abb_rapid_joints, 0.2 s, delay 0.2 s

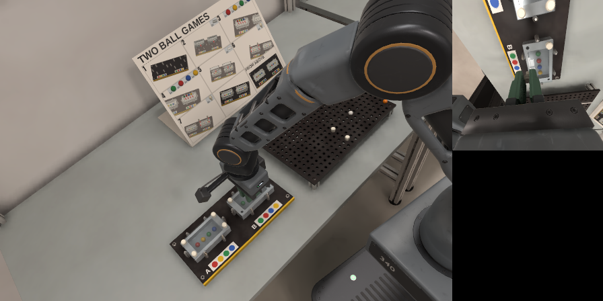R joints 53 28 113 -1 39 -62, 309 -333 64, -1 0 -100, 17 -99 0, 10. Torso joints 503. Base. Camera 459 50 751, -19 -59 -78, -83 52 -19
MoveAbsJ [52.9,28.1,113.4,-1.1,38.8,-61.6], vmax, fine, tool0;
g_MoveTo 10.2;
Set_torso [503.4];
Set_base [0.0,0.0,0.0];

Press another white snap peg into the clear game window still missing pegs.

MoveAbsJ [49.7,34.1,108.9,-0.7,37.1,-58.7], vmax, fine, tool0;
g_MoveTo 0.1;
Set_base [0.0,-0.1,0.0];
